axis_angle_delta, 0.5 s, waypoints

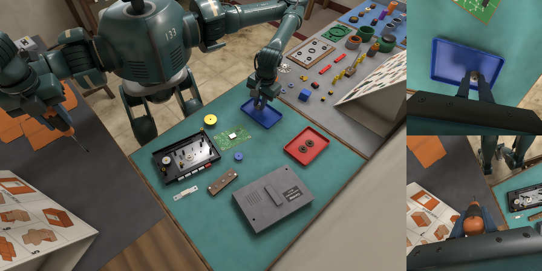R 291 -295 250, -3 0 -100, -3 100 0, 32. L 292 313 21, 0 0 -100, -93 -36 0, 18. Base. Camera 756 -77 676, -53 18 -83, 39 92 -5

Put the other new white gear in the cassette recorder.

right position: 0.0 0.0 0.0; gripper: 0.1
left position: 0.0 0.0 0.1; gripper: 0.0
base: 0.0 0.0 0.0
